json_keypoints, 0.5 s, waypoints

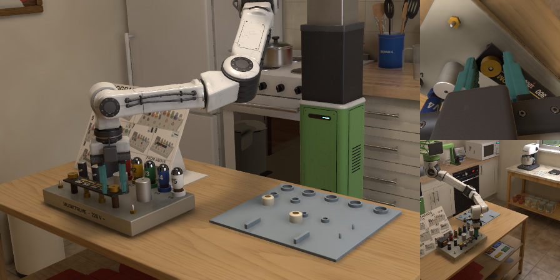R 878 -50 100, 0 0 -100, 78 -63 0, 36. Base. Camera 1754 1078 608, -71 -65 -27, -66 75 -5
{"arm": {"points": [878.4, -50.2, 219.9, 856.6, -32.5, 99.9, 899.9, -67.6, 99.8]}, "base": [0.0, 0.0, 0.000]}

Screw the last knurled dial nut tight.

{"arm": {"points": [878.0, -49.5, 219.7, 869.9, -30.5, 99.7, 886.1, -68.9, 99.8]}, "base": [0.0, -0.1, 0.000]}
